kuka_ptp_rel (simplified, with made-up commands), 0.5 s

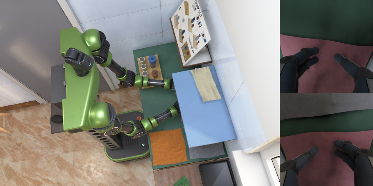R joints -18 11 77 -25 -42 -147, 617 -93 37, 17 -2 -98, -98 7 -17, 33, tips 0 -26 145, 12 24 147, -12 24 147. L joints -16 11 76 -22 -40 -151, 623 97 36, 18 0 -98, 98 3 18, 33, tips 0 26 146, 12 -24 147, -12 -24 147. Torso joints 678. Base. Camera 350 -612 1825, -6 40 -91, 98 -16 -13

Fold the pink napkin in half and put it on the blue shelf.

R: PTP_REL {A1 1.03, A2 4.02, A3 -5.44, A4 3.26, A5 -1.47, A6 -2.50}
R: GRIP(32.7)
L: PTP_REL {A1 0.98, A2 4.39, A3 -6.03, A4 2.85, A5 -1.64, A6 -2.41}
L: GRIP(32.6)
